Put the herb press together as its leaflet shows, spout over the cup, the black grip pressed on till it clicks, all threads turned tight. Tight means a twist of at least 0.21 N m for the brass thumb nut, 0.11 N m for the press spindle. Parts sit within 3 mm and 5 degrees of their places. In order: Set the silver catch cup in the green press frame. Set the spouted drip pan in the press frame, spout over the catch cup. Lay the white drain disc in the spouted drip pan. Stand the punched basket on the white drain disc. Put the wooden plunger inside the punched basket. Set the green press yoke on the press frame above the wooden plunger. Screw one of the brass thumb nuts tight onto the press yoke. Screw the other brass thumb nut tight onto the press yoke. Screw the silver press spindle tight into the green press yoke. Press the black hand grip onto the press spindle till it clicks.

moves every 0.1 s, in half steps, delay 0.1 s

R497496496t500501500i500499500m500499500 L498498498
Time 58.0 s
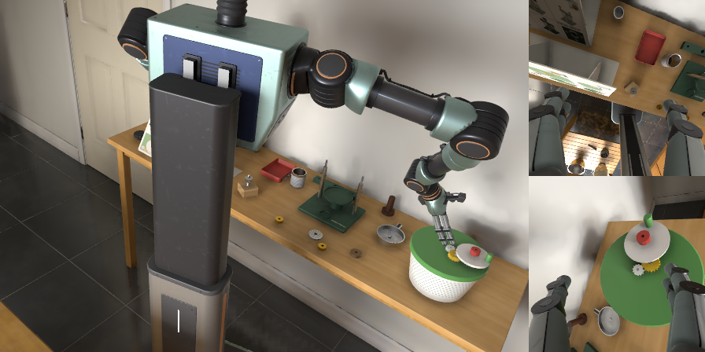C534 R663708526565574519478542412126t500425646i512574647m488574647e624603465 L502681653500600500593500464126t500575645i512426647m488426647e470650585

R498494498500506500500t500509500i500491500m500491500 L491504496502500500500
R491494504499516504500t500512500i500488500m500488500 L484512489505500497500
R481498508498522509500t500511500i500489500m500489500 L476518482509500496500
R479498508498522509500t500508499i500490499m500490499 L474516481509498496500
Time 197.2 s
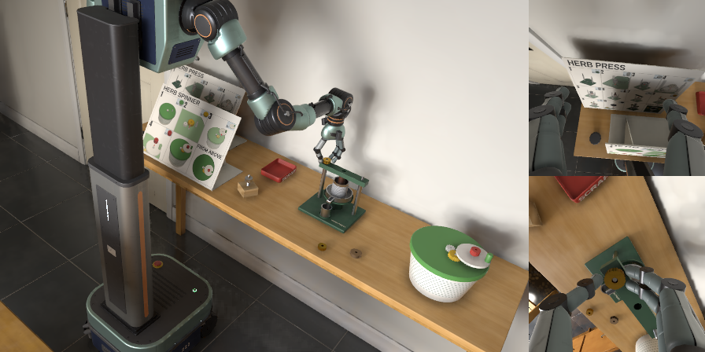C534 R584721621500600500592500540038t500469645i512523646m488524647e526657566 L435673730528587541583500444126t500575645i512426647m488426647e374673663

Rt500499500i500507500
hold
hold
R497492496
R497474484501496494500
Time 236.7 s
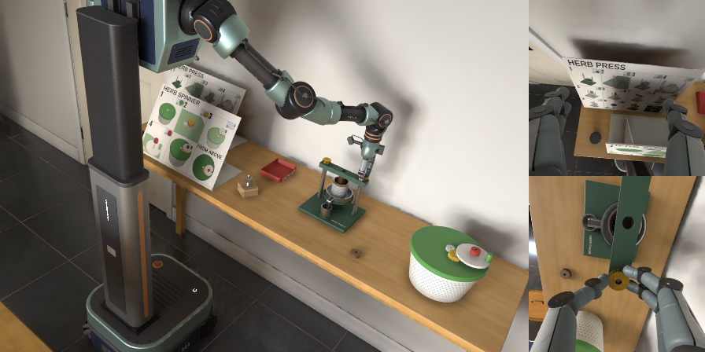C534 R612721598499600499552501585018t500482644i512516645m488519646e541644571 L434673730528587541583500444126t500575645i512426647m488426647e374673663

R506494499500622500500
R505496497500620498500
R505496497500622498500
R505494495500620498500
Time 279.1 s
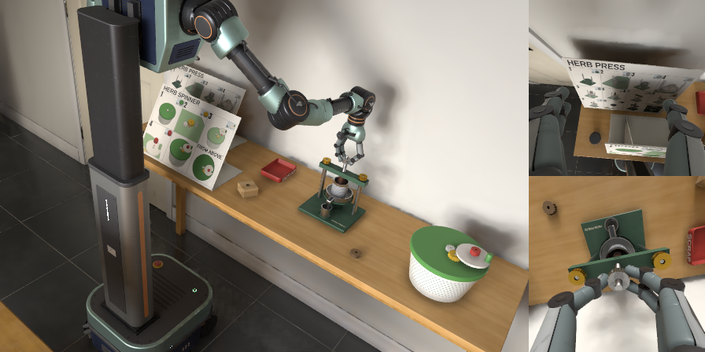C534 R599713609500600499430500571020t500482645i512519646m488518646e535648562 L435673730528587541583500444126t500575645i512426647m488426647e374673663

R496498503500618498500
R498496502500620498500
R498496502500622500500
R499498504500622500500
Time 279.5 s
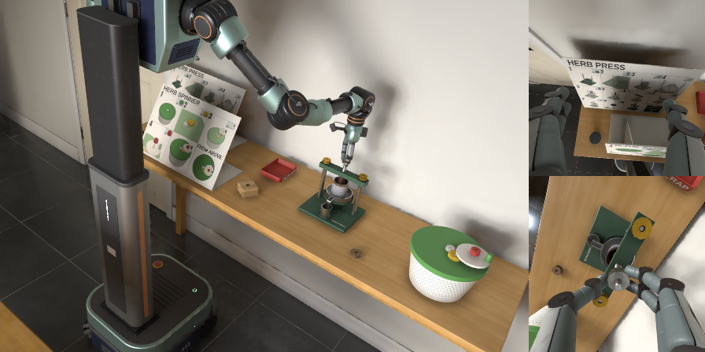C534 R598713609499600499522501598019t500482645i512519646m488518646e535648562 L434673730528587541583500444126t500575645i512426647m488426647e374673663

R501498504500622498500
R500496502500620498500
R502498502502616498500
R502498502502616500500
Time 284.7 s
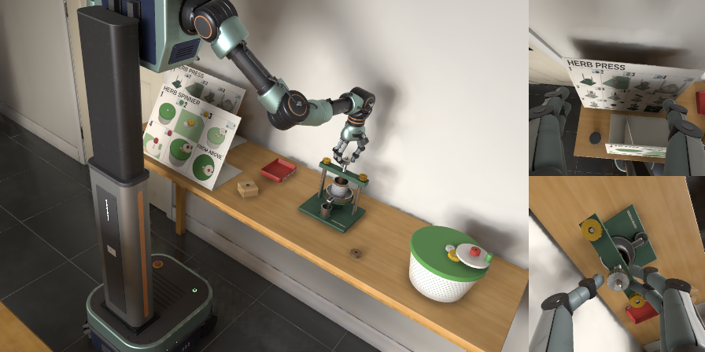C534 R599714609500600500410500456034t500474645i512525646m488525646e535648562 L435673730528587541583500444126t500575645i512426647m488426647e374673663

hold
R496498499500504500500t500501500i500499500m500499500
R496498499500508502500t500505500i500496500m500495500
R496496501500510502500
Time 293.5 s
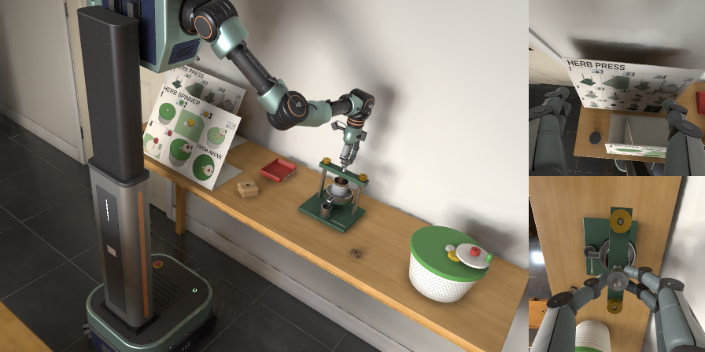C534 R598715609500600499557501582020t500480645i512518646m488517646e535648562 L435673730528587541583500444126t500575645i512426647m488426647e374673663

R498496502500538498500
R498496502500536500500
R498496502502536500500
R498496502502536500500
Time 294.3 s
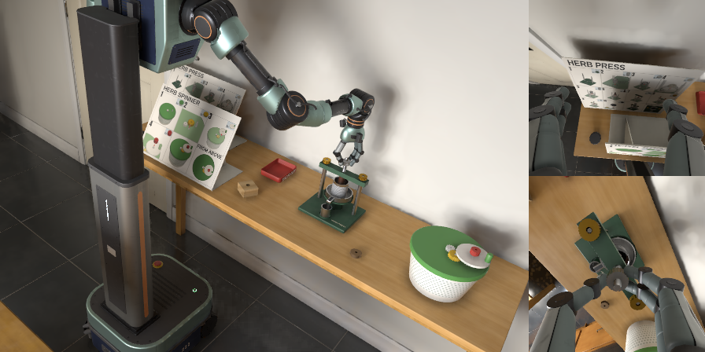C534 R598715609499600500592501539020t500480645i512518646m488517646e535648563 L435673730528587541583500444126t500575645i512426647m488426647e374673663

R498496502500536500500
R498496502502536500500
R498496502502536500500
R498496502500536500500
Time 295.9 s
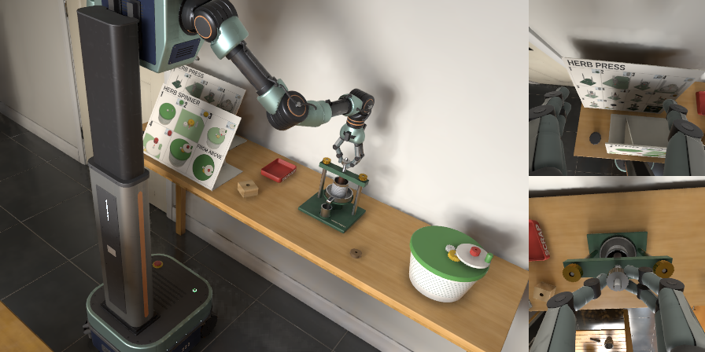C534 R598715609499600500579501438020t500480645i512518646m488517646e534648562 L435673730528587541583500444126t500575645i512426647m488426647e374673663

R500494500500536498500
R500494500500534500500
R500494500500526500500
R500494500500518500500
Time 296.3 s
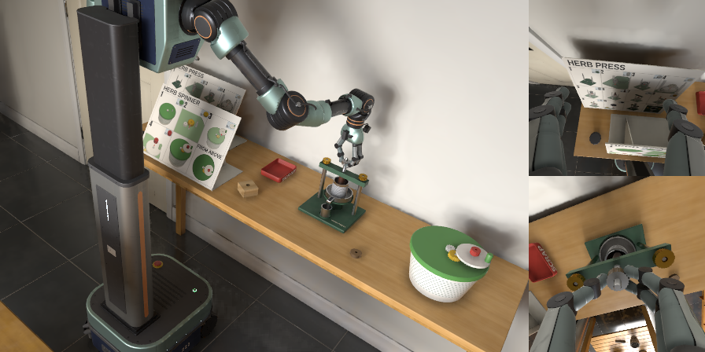C534 R598715609499600500561500421019t500481645i512518646m488517646e534649563 L435673730528587541583500444126t500575645i512426647m488426647e374673663

R500494500500514498500
R498498498500496500500
hold
R498496498500496500500
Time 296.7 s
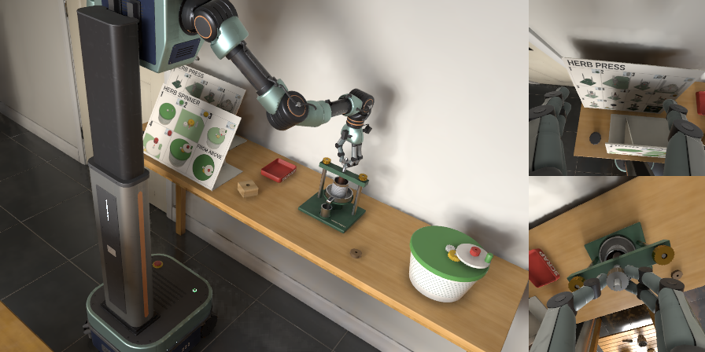C534 R598715609499600500559500419019t500481645i512518646m488516646e534649563 L435673730528587541583500444126t500575645i512426647m488426647e374673663

hold
hold
R498496498500510500500
R498496498500520500500
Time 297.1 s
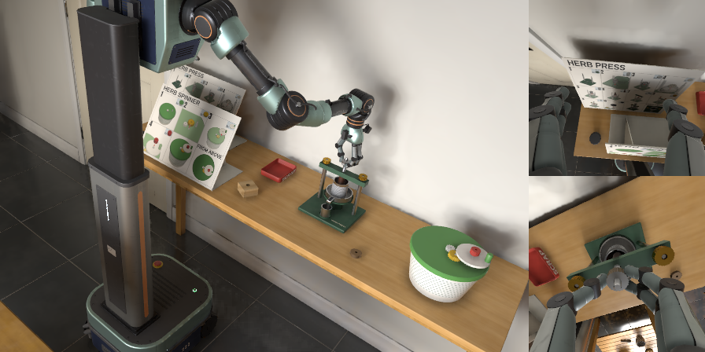C534 R598715609499600500558500419019t500481645i512518646m488516646e534649562 L435673730528587541583500444126t500575645i512426647m488426647e374673663

R498496500500524500500
R498496498500524500500
R498496498500516500500
R498498498500496500500
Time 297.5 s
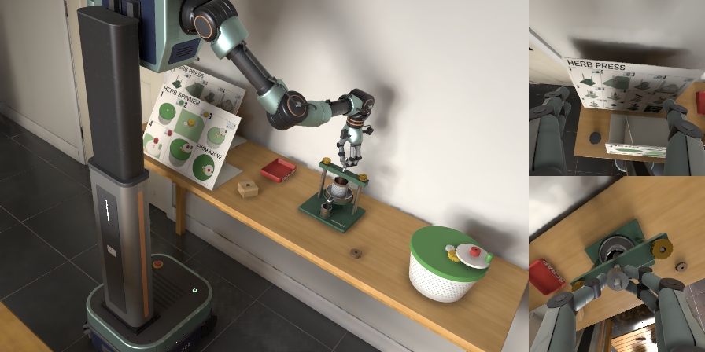C534 R598715609499600500545500411019t500481645i512518646m488516646e534649563 L435673730528587541583500444126t500575645i512426647m488426647e374673663

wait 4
Rt500521491i500484494m500484493
Rt500507497i500494498m500494498
R498496500t500499500i500501500m500501500
Rt500498500i500502500m500502500
Rt500497500i500503500m500503500
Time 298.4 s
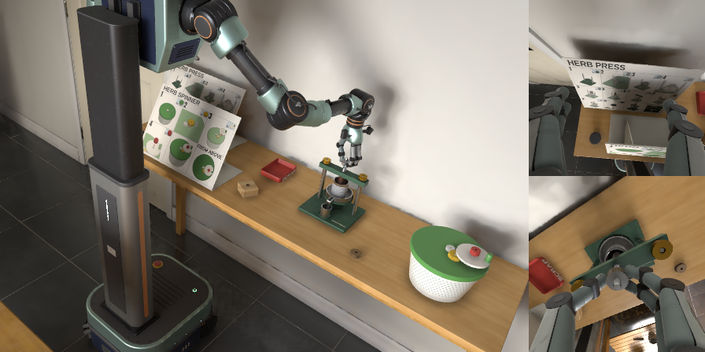C534 R598715609499600499548500412023t500478645i512520646m488518646e534649563 L435673730528587541583500444126t500575645i512426647m488426647e374673663

Rt500497500i500504500m500504500
Rt500494500i500506500m500509500
Rt500496500
Rm500505500
hold
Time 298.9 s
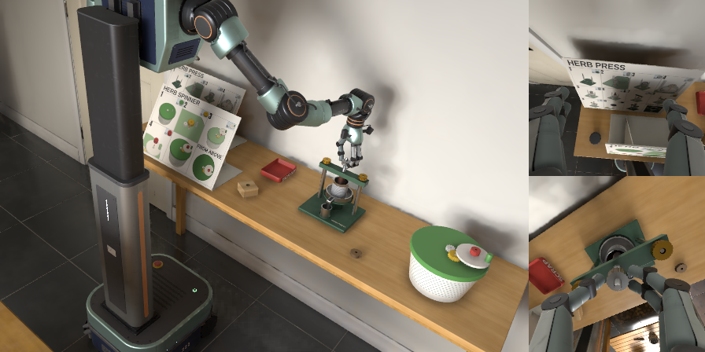C534 R598715610499600499547500412034t500473645i512525646m488525646e535649563 L435673730528587541583500444126t500575645i512426647m488426647e374673663

hold
hold
R498494498
R498476498
R496456499
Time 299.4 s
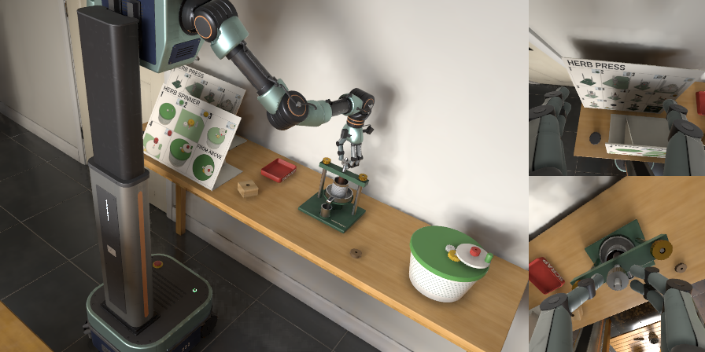C534 R598715609499600500547500412036t500473645i512526646m488526646e535648563 L435673730528587541583500444126t500575645i512426647m488426647e374673663

R496446499
R496448499
R498466498
R498486498
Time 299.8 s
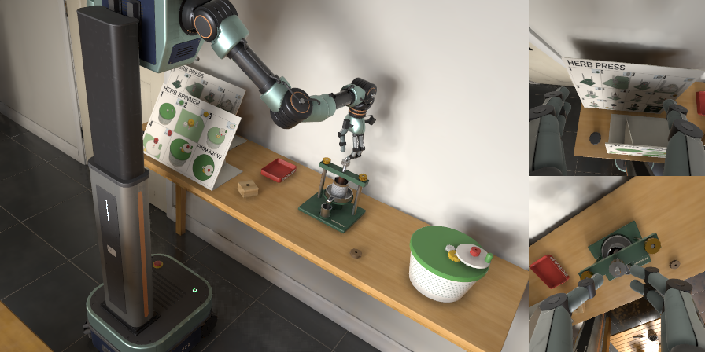C534 R598705609499600500548500412036t500473645i512526646m488526646e537645559 L435673730528587541583500444126t500575645i512426647m488426647e374673663

hold
hold
R490482520507502486500 L476518515502494500500t500492500i500509500m500509500
R478466545515504471500 L455538531502488502500t500488500i500512500m500512500
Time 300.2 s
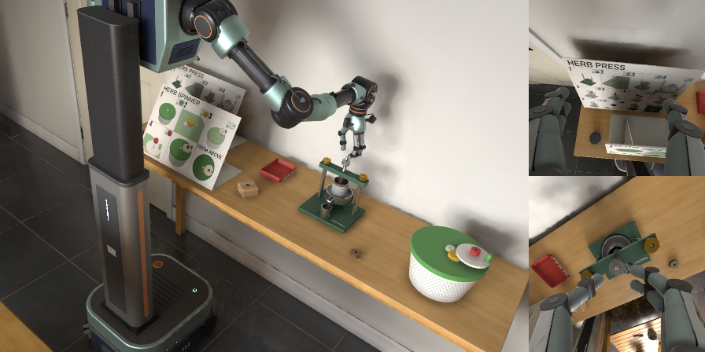C534 R598704610500600500547500412036t500473645i512526646m488526646e537644559 L435674730528587541583500444126t500575645i512426647m488426647e374673663

R467452562519504462500 L436554545504484501500t500488500i500511500m500511500
R463448569522504459500 L427560551504480501500t500491499i500511499m500511499
R469450567522504459500 L425568556504478501500t500493500i500511500m500511500
R475460558518504466500 L429566555504480501500t500494500i500511500m500511500
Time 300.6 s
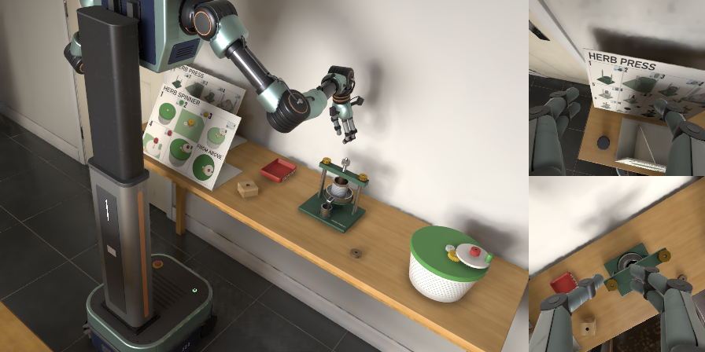C534 R592694623528595514545500411036t500473645i512526646m488526646e534642549 L421686740520586547589503455103t500561646i512441647m488441647e351666670

R484472544513504475500 L437562551505482503500t500494500i500505500m500505500
R488480531510502480500 L440556549505482503500t500493500i500505500m500505500
R493488516506500489500 L449546539505484503500t500493500i500504500m500504500
L457536529505488503500t500499500i500504500m500504500
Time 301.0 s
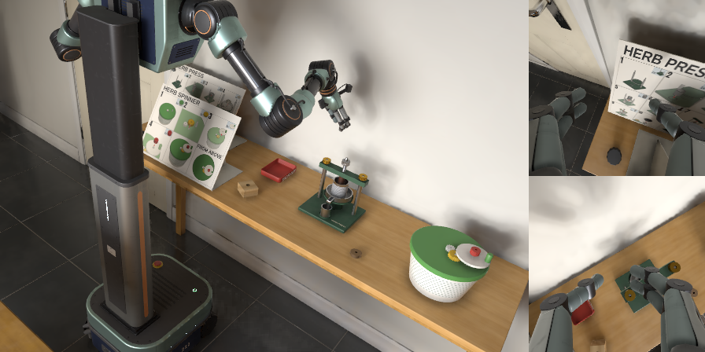C534 R590689632545587521543500410036t500473645i512526646m488526646e529647549 L408699752512585551595506468087t500554646i512449647m488449647e338657674

L474520515t500484500i500517499m500517499
R499498496 Lt500498500i500501500m500501500
Lt500497500i500503500m500503500
Lt500504499i500493500m500493500
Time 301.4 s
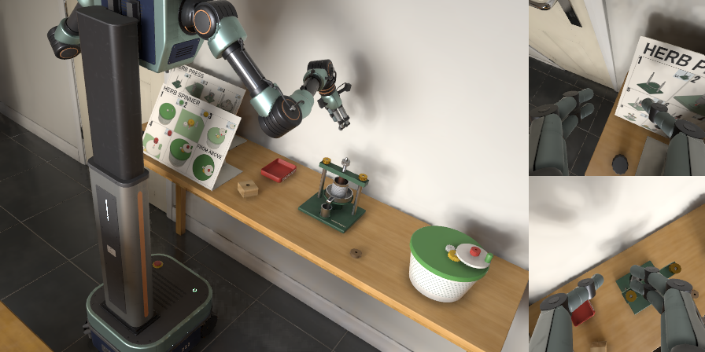C534 R589688633545587521543500410036t500473645i512526646m488526646e529647549 L403703755509584553596507472070t500545646i512458647m488458647e335655674

hold
R498498498
Lt500501500
L500498498
hold
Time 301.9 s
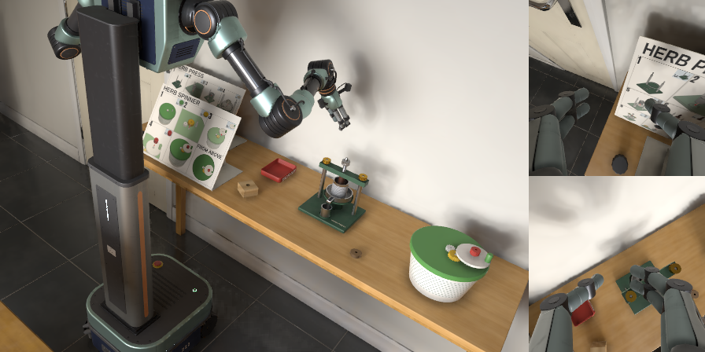C534 R590689633545587521543500410036t500473645i512526646m488526646e529647549 L403703755509584553596507472078t500548645i512453646m488453646e336655674

hold
L500498498
hold
B498496500
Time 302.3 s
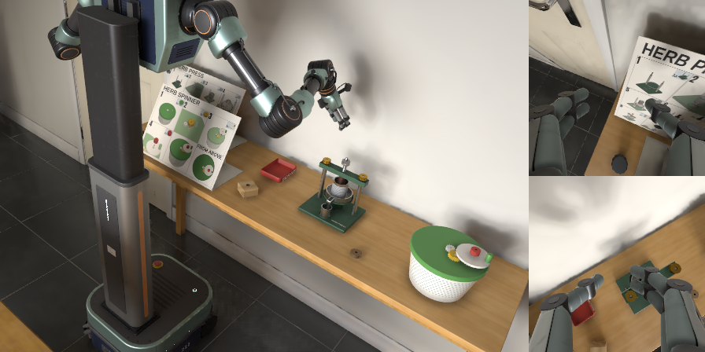C534 R590689633545587521543500410036t500473645i512526646m488526646e529647549 L404703755509584553596507472079t500549645i512453646m488453646e336655674

L498498498 B493486500
B485472500
B478460500
B474453500
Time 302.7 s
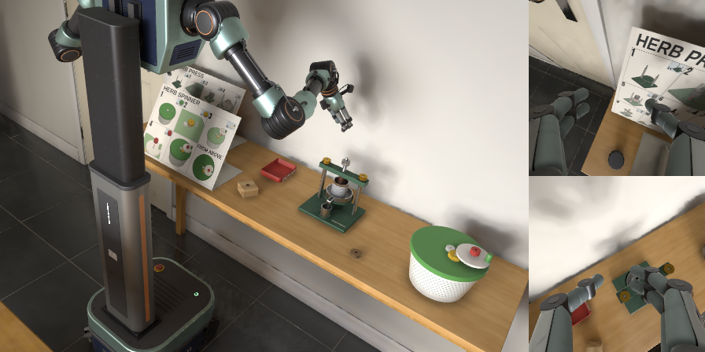C534 R592688627545587521543499410036t500473645i512526646m488526646e532647543 L406704749510585553596507472079t500549645i512453646m488453646e338655668

B474451499
B476455499
B481464500
B488478500
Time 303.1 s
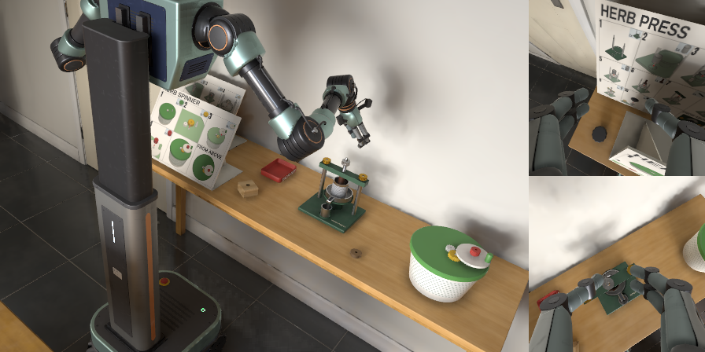C534 R602689604545587522543500410036t500473645i512526646m488526646e541647522 L417702727509584554596508472079t500549645i512453646m488453646e348655648

hold
hold
hold
hold
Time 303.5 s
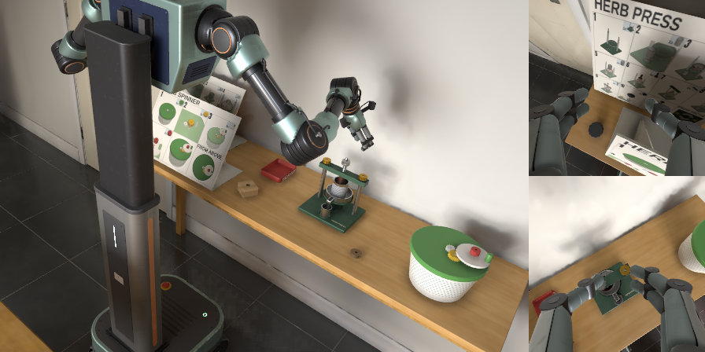C534 R604689600545587521543500410036t500473645i512526646m488526646e544648517 L419703722509584553596508472079t500549645i512453646m488453646e351655642

hold
hold
hold
hold
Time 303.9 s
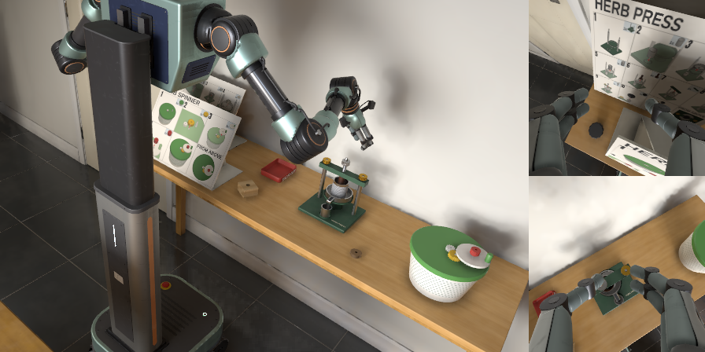C534 R604689600545587521543500410036t500473645i512526646m488526646e544647517 L419703722509584553596507472079t500549645i512453646m488453646e351655642

hold
hold
L474522513490496502500
L449546522480490502500
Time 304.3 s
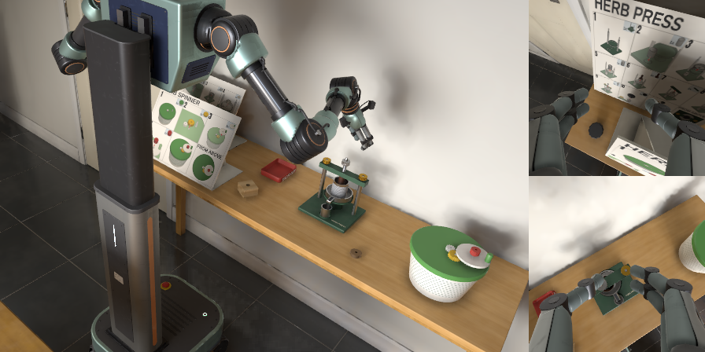C534 R604689601545587521543500410036t500473645i512526646m488526646e544647517 L418703723509585553596507472079t500549645i512453646m488453646e351656642

L430568528472486504500
L427578521470484502500
L435588489468482502500
L448592455468482502500
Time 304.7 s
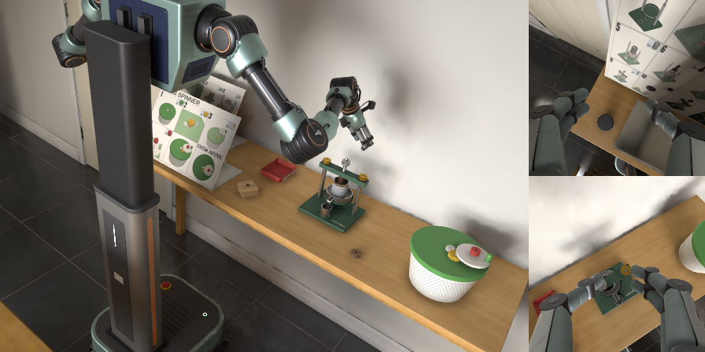C534 R604689600545587521543500410036t500473645i512526646m488526646e544647517 L404719727503594535598504481079t500549645i512453646m488453646e349652648

L456596435465482501500
L460590433467484500500
L465584438469486498500
L471576449473488499500
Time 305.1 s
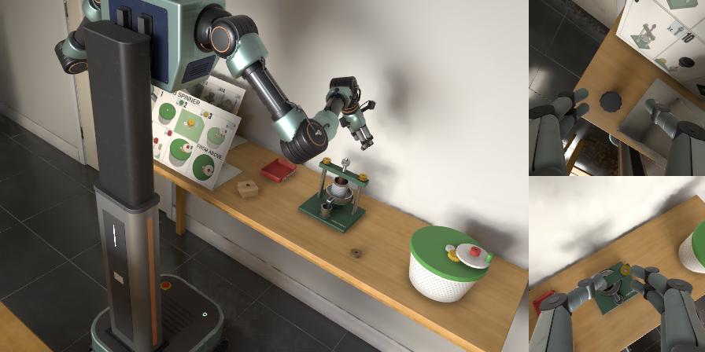C534 R604688600545587521543500410036t500473645i512526646m488526646e544647517 L395739714499599511600501492079t500549645i512453646m488453646e353656645

L482558469484492499500
L490546482492496500500
L494524491
L497506495500498500500
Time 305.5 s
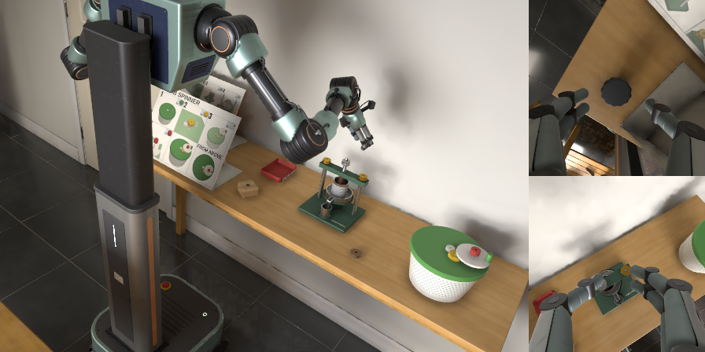C534 R604689600545587521543500410036t500473645i512526646m488526646e544647517 L392751708500600500600500497079t500549645i512453646m488453646e358660643

hold
hold
L498522500t500495500i500505500m500505500
L498544500t500494500
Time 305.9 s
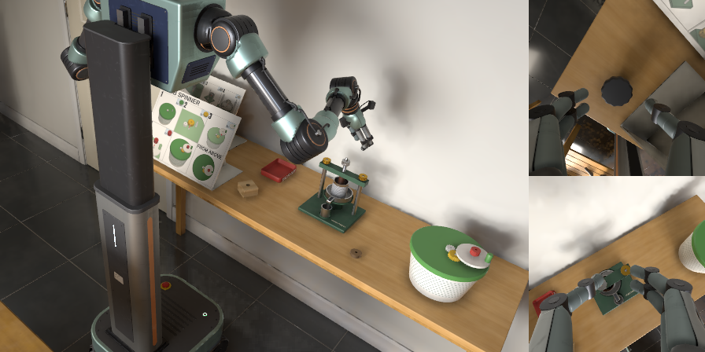C534 R604688600545587521543500410036t500473645i512526646m488526646e544647517 L392752707500600500600500498079t500549645i512453646m488453646e358660643

L502548500i500505500m500505500
L500538498t500496500i500505500m500505500
L500522498t500496500i500505500m500505500
Lt500496500i500505500m500505500
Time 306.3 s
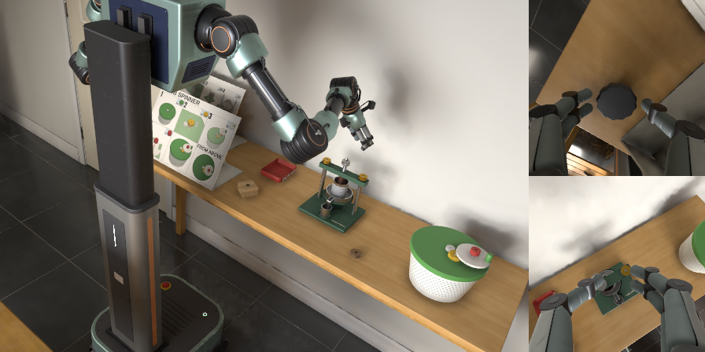C534 R604689600545587521543500410036t500473645i512526646m488526646e544647517 L392761707500600500600500498067t500543645i512459646m488459646e365664643

Lt500495500i500505500m500505500
Lt500495500i500505500m500505500
Lt500495500i500505500m500505500
Lt500495500i500505500m500505500
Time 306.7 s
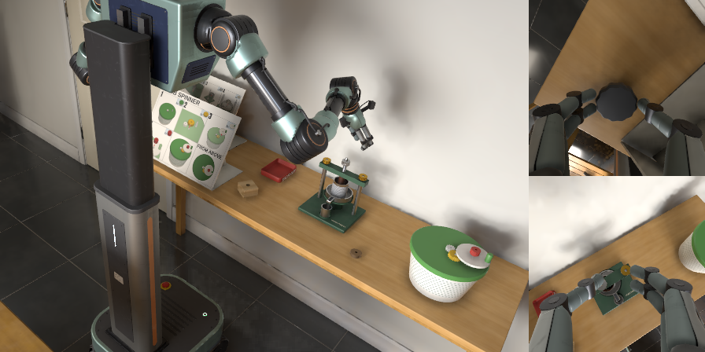C534 R604688600545587521543500410036t500473645i512526646m488526646e544647517 L392762707500600500600500498056t500537645i512464646m488464646e365664643

Lt500495500i500505500m500505500
Lt500499500i500501500m500501500
Lt500487497i500509498m500509498
Lt500475493i500518496m500518496
Lt500467488i500525493m500525493
Li500525493
Lt500468488i500527492m500527492
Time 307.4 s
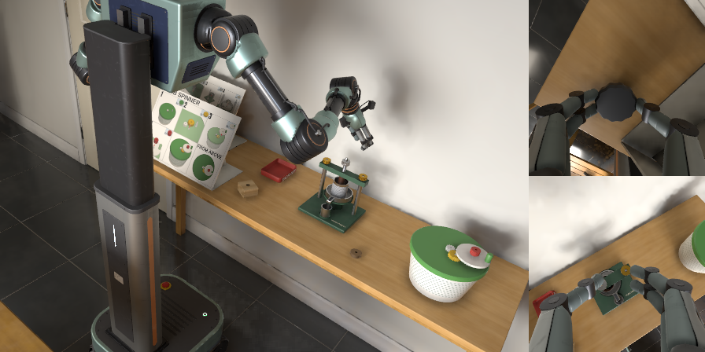C534 R604689600545587521543500410036t500473645i512526646m488526646e544647517 L392762707500600500600500498049t500533645i512467646m488467646e365664643

hold
hold
L498462500502504500500
L498424500504506499500
L498396498508512500500
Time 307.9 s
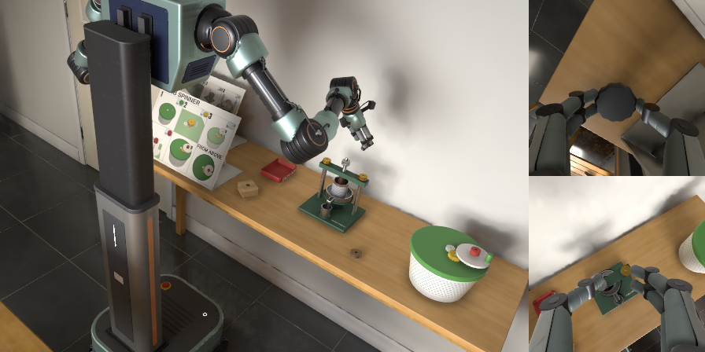C534 R604689600545587521543500410036t500473645i512526646m488526646e544647517 L392757708500600501600500496048t500533645i512467646m488467646e363663643

L498386492510516500500
L505376485512520500500
L515382475512520498500
L531390459512520498500
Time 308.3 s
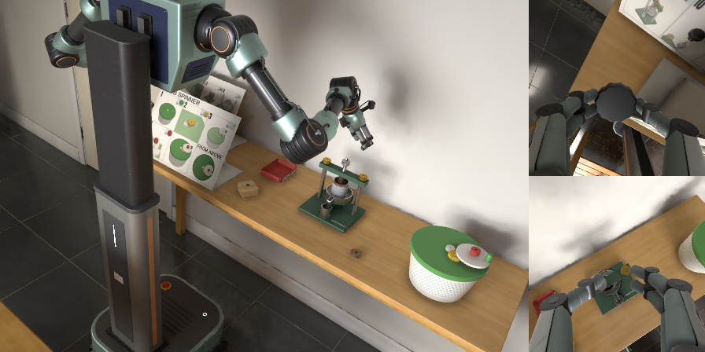C534 R604688600545587521543500410036t500473645i512526646m488526646e544647517 L392732706500600510599501485048t500533645i512467646m488467646e345650643

L542402447512520498500
L554410432512520498500
L563416426513522495500
L573422436513522495500
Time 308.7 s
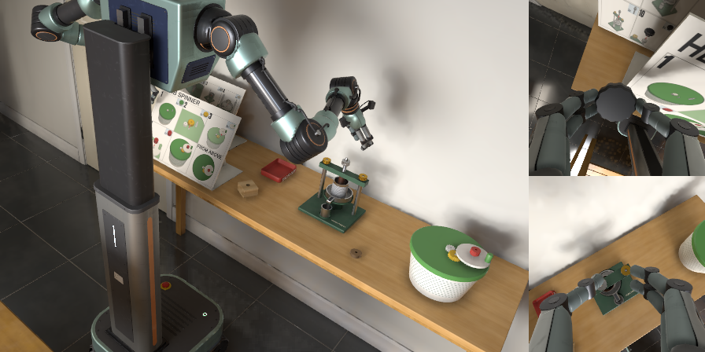C534 R604689600545587521543500410036t500473645i512526646m488526646e544647517 L402712694504598519595502470048t500533645i512467646m488467646e333631650

L579428458511520496500
L584436483511518496500
L580448504509516496500
L583454516509516496500
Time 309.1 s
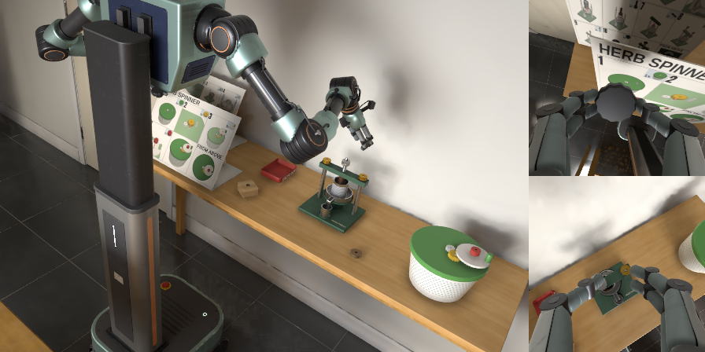C534 R604688600545587521543500410036t500473645i512526646m488526646e544647517 L419698688510596526590502457048t500533645i512467646m488467646e339644641

L587456527511516496500
L592456533511518494500
L599454535511520494500
L599454537513520493500
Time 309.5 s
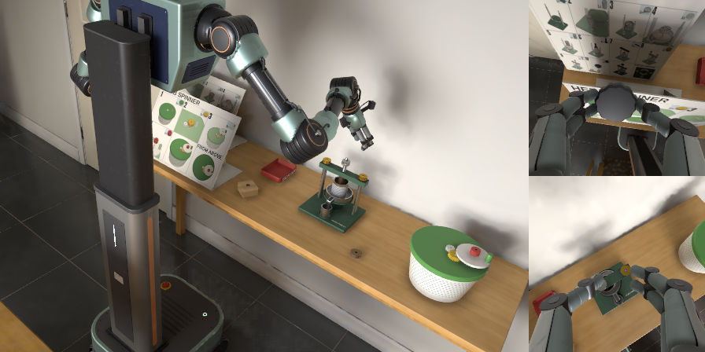C534 R604689600545587521543500410036t500473645i512526646m488526646e544647517 L436690693516594531585502448048t500533645i512467646m488467646e369669631

L597456536513518493500
L586466532511518494500
L564494522509516494500
L536518515507512495500
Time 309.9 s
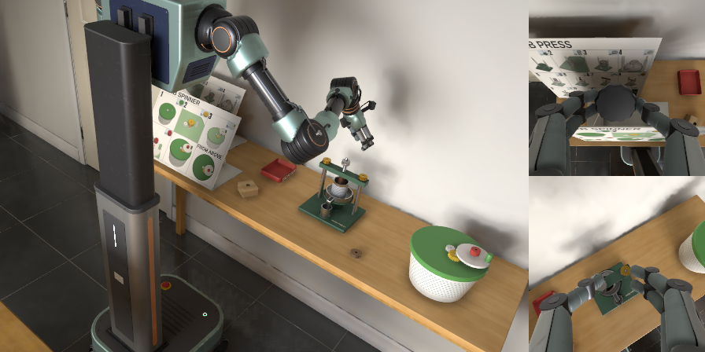C534 R605689600545587521543500410036t500473645i512526646m488526646e544647517 L459681702526590536576504436048t500533645i512467646m488467646e402674629

L513518505
hold
L496500499
hold
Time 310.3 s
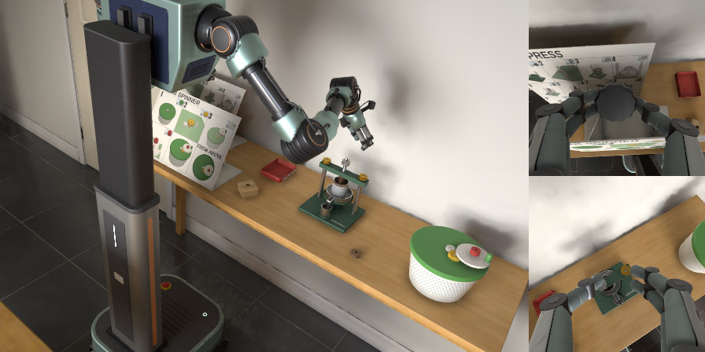C534 R604688600545587521543500410036t500473645i512526646m488526646e544647516 L462684703529588537574504433048t500533645i512467646m488467646e406674627

B500500499
B500500495
B500500486
B500500476
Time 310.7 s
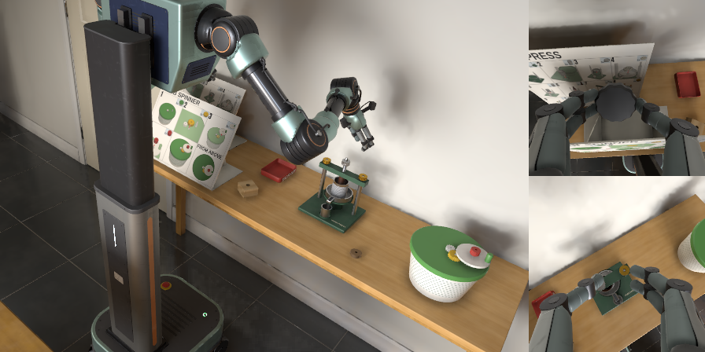C534 R605689599545587521542500409036t500473645i512526646m488526646e544647516 L464684703529588536573504432048t500533645i512467646m488467646e406674627

B500500467
B500500459
B500499450
B500499442
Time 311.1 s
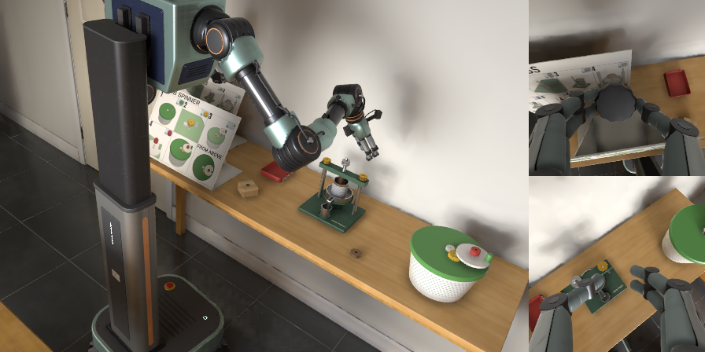C534 R606689584547587517534500406036t500473645i512526646m488526646e538647506 L475684700532588534567504426048t500533645i512467646m488467646e411674630

B500500436
B500500430
B500500424
B499499422
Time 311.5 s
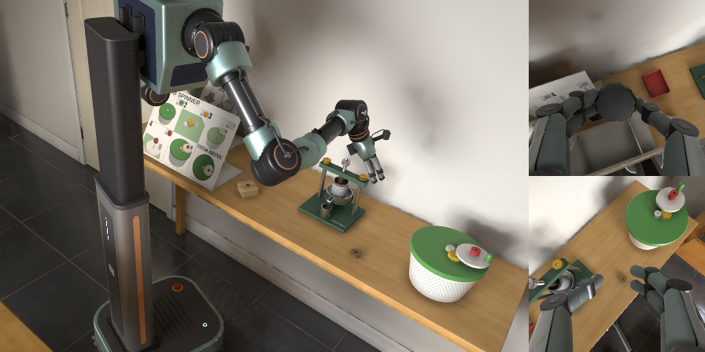C534 R606689547549587507513500401036t500473645i512526646m488526646e524647488 L501684688538588526550504414048t500533645i512467646m488467646e422674633

B499500418
B500500416
B500500415
B500499416
